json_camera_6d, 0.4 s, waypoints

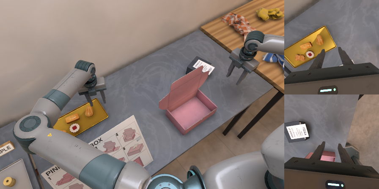R 490 -86 1098, 3 56 83, 58 67 -47, 56. L -233 39 1083, 3 56 83, 97 -22 11, 57. Base. Camera 1057, -2 -56 -83
{"right": {"position": [0.490, -0.086, 1.098], "rotation": [0.817, -0.491, 0.303, 0.576, 0.670, -0.468], "gripper": 0.056}, "left": {"position": [-0.233, 0.039, 1.083], "rotation": [-0.241, -0.799, 0.551, 0.970, -0.218, 0.109], "gripper": 0.057}, "base": [0.000, 0.000, 0.000]}

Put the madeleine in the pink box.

{"right": {"position": [0.490, -0.086, 1.098], "rotation": [0.817, -0.491, 0.303, 0.576, 0.670, -0.468], "gripper": 0.056}, "left": {"position": [-0.311, 0.068, 1.163], "rotation": [-0.241, -0.804, 0.544, 0.970, -0.213, 0.115], "gripper": 0.057}, "base": [0.000, 0.000, 0.000]}
